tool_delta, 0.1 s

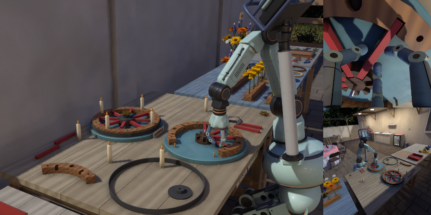R 272 703 1470, 7 100 6, -77 9 -63, 33, tips 0 -28 147, 20 12 145, -20 12 145. Base. Camera 753, 0 34 94, 100 -1 0

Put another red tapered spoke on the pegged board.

R500497493500500501507t500499500i505502501m496502501 B500500500
